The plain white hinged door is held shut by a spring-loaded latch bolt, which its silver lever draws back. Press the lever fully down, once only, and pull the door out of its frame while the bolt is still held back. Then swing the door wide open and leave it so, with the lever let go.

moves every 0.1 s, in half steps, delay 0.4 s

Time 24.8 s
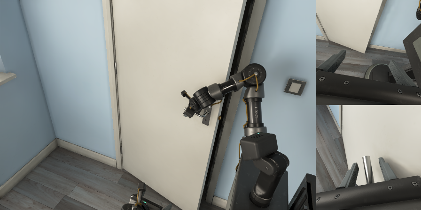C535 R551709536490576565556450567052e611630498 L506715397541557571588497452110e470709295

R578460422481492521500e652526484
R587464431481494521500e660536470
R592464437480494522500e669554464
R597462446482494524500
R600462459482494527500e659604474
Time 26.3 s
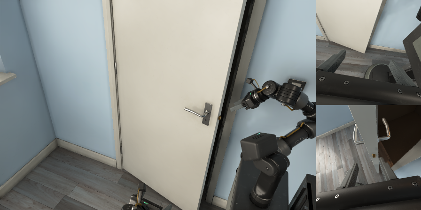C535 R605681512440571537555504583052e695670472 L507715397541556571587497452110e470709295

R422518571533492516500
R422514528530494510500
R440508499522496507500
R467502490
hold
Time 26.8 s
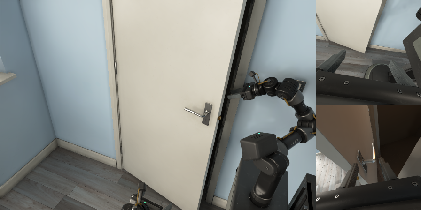C535 R603680538424549543549500587052e694689485 L507715397541557571588497452110e470709295

hold
hold
hold
hold
R499500502
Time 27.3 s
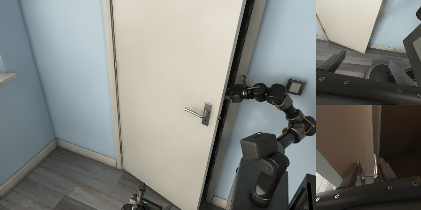C535 R591682541420537547546489588052e691696492 L507715397541557571587497452110e470709295

R499502502
hold
hold
hold
R493500487500492503500
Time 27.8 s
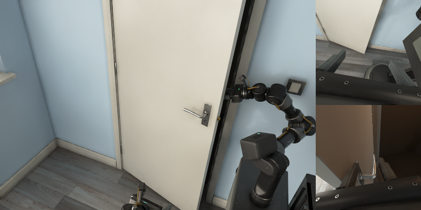C535 R591682541420537547546489588052e691696493 L507715397541556571587497452110e470709295

R482500474501484506500
R470500457500476510500
R459500443500470513500
R451498426501464516500
R444498421501460516500
R437498421499460517500
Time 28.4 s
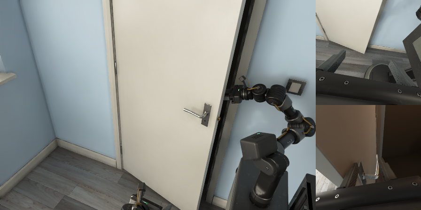C535 R589682539416535542541490590051e691698493 L507715397541557571587497452110e470709295

R433500423499462517500
R426500420499462517500
R424500416499462517500e460526542
R415498414499460517500
R409498415499462517500
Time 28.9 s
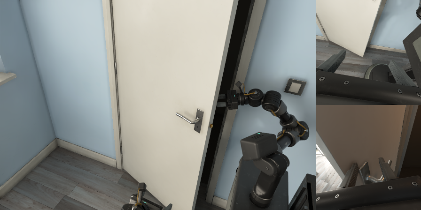C535 R576682521404523515514494599052e688708496 L507715397541557571588497452110e470709295

R405500416498464516500
R404500421498468516500
R402500424498470516500
R400500430499472514500
R397500433499474514500
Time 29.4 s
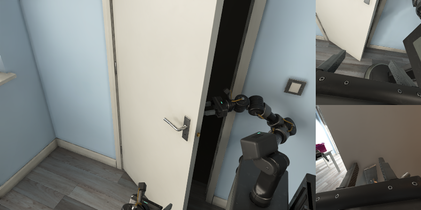C535 R556682501402509483482494598052e678712507 L507715397541557571588497452110e470709295

R395502436499476514500
R393502439497478513500
R392500444499480512500
R392500447499482512500
R392500449500484510500
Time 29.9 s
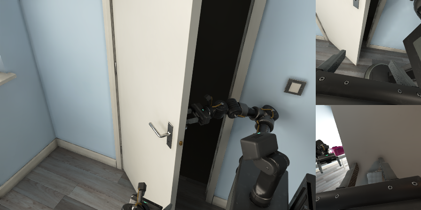C535 R531682483409497459459492591052e657704522 L507715397541557571588497452110e470709295

R390500453498488509500e359486512
R388498456498490509500e359486502
R385498462499494507500
R384498463499498507500
R383500468
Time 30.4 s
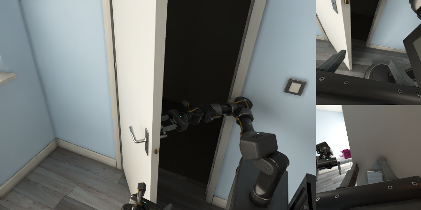C535 R505683470417488445446488583052e624698532 L506715397541557571588497452110e470709295

R382500472499504504500
R380498478500506503500e390498465
R379498482499510502500e395492459
R377498486500512500500
R377498488500516500500
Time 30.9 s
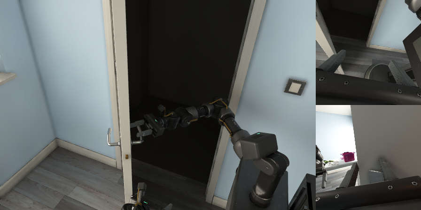C535 R477683460420483442444486581052e591697530 L507715397541557571588497452110e470709295

R378500494501518498500
R377500498501522498500
R375500504502524497500
R375498507502526494500
R382498512502528494500
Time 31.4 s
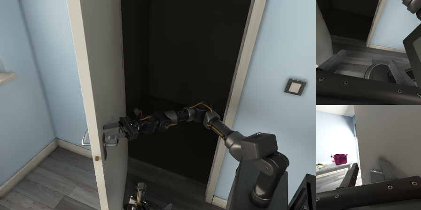C535 R447682456416482449451485586052e565696519 L506715397541557571588497452110e470709295

R391498514502528494500
R402500518502528494500
R411498520502526494500
R423498521502524494500
R432498519502522494500
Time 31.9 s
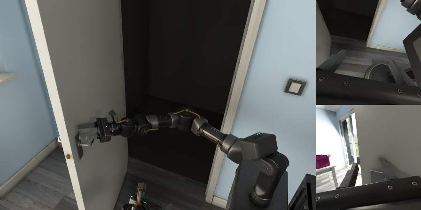C535 R417682456407485465468484593052e544695502 L506715397541557571588497452110e470709295

R448498518501520496500
R459498517501516496500
R477498513
hold
R501500506500502500500
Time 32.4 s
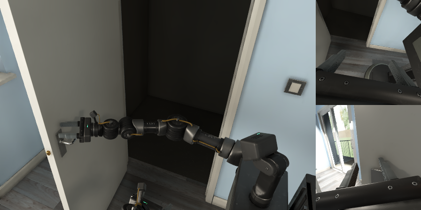C535 R397682459402490483485483597052e529694481 L506715397541557571587497452110e470709295

hold
hold
hold
hold
hold
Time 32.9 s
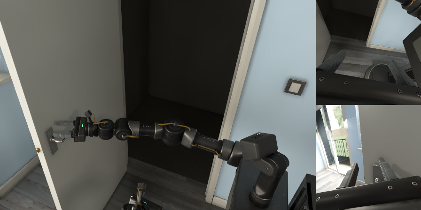C535 R393682460401492488490483598052e525693472 L506715397541557571587497452110e470709295

R524500498500500500540
R552502495500500500540
R583502494500500500540e558486611
R597502492500500500540e567484606
R603502488500500500533e564488593
